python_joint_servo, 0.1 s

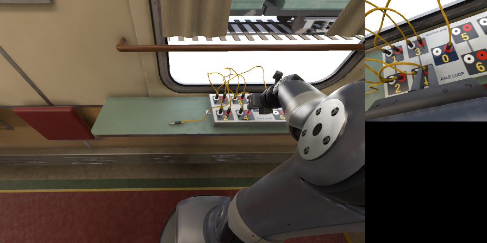R joints 27 7 104 25 40 -42, 471 -141 86, 57 1 -82, 0 -100 -1, 12. Torso joints 299. Base. Head 0 50. Camera 18 153 521, 65 0 -76, 0 -100 0
arm.servo_j([0.468, 0.123, 1.819, 0.432, 0.691, -0.734])
arm.gripper.move(0.012)
torso.move(0.299)
base.move(0.000, 0.000, 0.000)
head.move(0.000, 0.865)

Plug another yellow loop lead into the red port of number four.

arm.servo_j([0.468, 0.126, 1.820, 0.433, 0.692, -0.735])
arm.gripper.move(0.000)
